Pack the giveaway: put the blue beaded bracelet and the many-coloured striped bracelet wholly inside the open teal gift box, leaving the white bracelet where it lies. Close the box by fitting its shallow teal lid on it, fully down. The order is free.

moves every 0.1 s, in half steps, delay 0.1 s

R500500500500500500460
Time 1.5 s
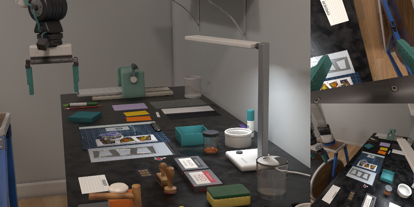C513 R432569602500600500402500481110

R503504506500502500460
R507510519500506500460
R515522540500512500460
R522534562500520500460
R527544579500526500463
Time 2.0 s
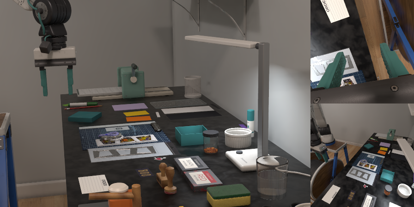C513 R434573608500600500401500488044

R532550589500528500500
R533552594500528500500
R533552596500530500500
R533552596502530498500
R533552594502530498500
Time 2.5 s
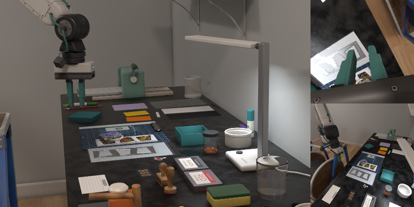C513 R443587633500600499401500515022

R533552594500530500500
R535552594500530500500
R533552594500528498500
R533552594500528498500
R533552594502530500500
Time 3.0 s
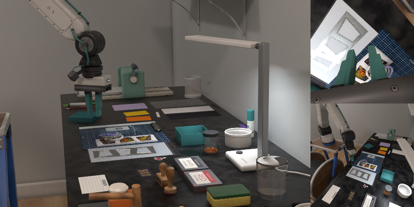C513 R452601659500600499409500542022

R532550591502530500500
R531546583500526498500
R526540574500522498500
R520532559502520498500
R518526547502516500500
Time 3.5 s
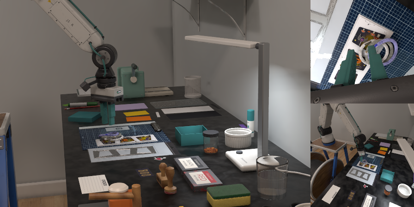C513 R460614682500600499423500564022

R511520534500510500500
R507512523500506500500
R505504511
hold
hold
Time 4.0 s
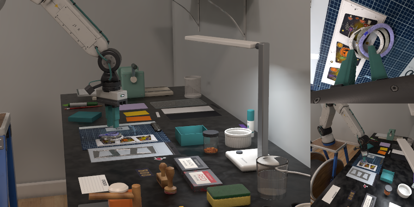C513 R463618689500600500428500569022

R500502498
R502510500500504498500
R504520501500508498500
R504528501500508500500
R504532501500506500500
R502526500
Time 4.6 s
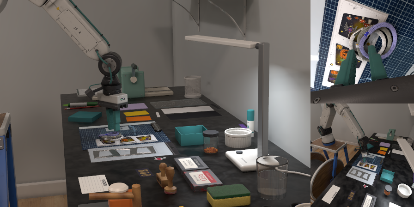C513 R463621689501600500430500572022

R500514500
R500506500
hold
R500500500500500500479
hold
hold
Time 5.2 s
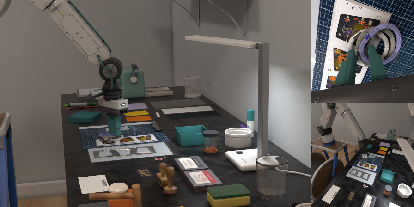C513 R464626689501600500432500573022

hold
hold
hold
hold
hold
R498488502
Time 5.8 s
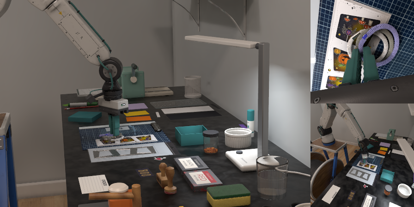C513 R464626689501600500432500573007

R495472503
R495450505
R501434506500498500500
R520436503501496496500
R543452494501494492500
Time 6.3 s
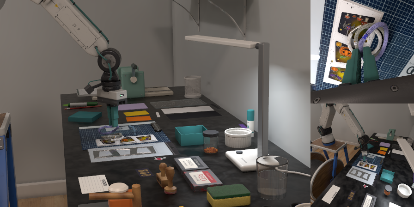C513 R463616690501600500431501573007

R573472482502490488500
R596484475500486486500
R607492473500484484500
R609492471501484482500
R611494471501484482500
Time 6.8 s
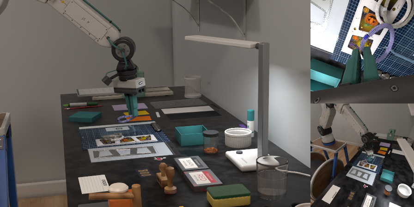C513 R484608686511599501425508565007

R611492471499484482500
R607492473499484482500
R601492474501486482500
R590494476500488484500
R578494479500490486500
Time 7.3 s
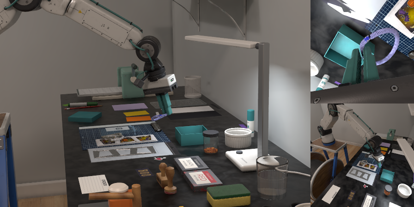C513 R514605678526596504418520553007

R563496485502492488500
R548496489501492490500
R531498492
R519500495499498496500
hold
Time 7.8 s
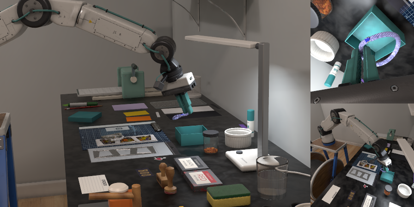C513 R529604674534594507416527547007

hold
hold
R507504507
R516510514502502500500
R523524521502504500500
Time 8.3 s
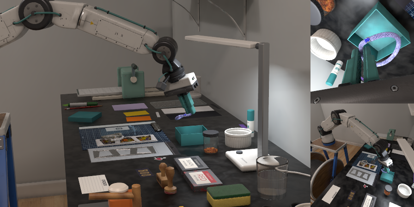C513 R531605675536593507416529547007

R525534524502504500500
R518546519
R507550505
R500554500
R500552500
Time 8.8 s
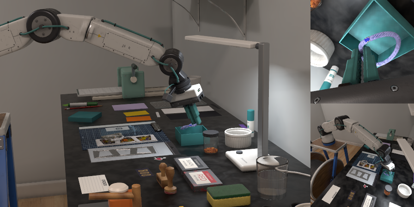C513 R536615679535593507417527549007

R500546500
R500536500
R498524498
R498514498500502500511
R500506500
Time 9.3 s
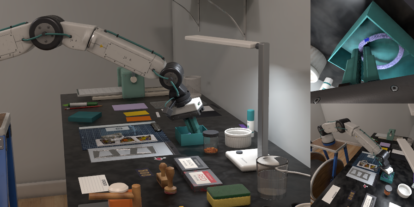C513 R536627679535593507417527549007

hold
hold
hold
hold
hold
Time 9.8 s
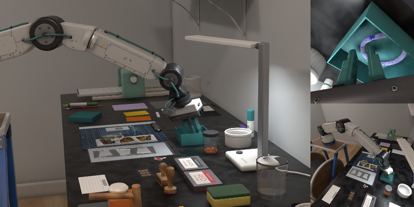C513 R536627679535593507418527550018

hold
R498488500
R498472500
R498450502
R492436503
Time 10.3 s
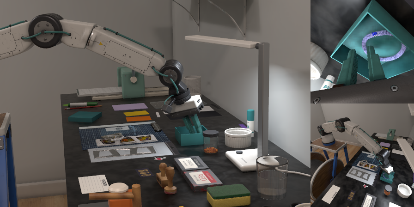C513 R536623679535593507418528550018

R471438504502512502500
R447454505505528507500
R420474509507542511500
R400488510506552513500
R391496511508556515500
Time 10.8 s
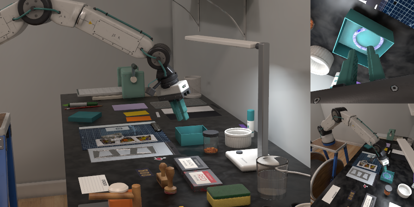C513 R521611681531595502431521569018

R392500509508556515504
R392506509508556515500
R389510511508558515500
R391516511508558515500
R392520509508556515500
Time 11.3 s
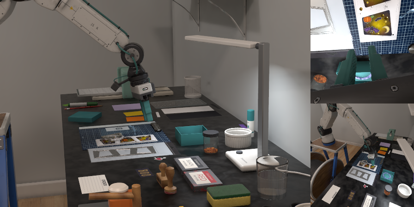C513 R491612684518598496476508597022

R396520510508554515500
R404518509508552513500
R416518508508546513500
R426514506507538511500
R443510506505530509500
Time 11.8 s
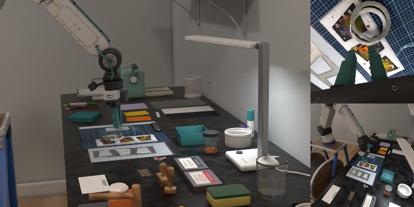C513 R465617686505600498522501597022

R455508506503524506500
R469506504501516504500
R482502501502508502500
R492502501502504502500
hold
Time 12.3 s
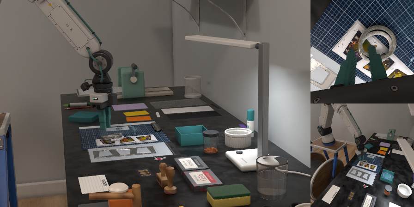C513 R456619687501600500538500592022

hold
hold
R505510497
R507520493
R507528493500502500500
R505532495
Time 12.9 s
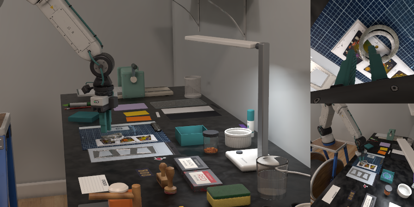C513 R457622686500600500539500592022

R504526499
R502514500
R500506500
hold
R500500500500500500479
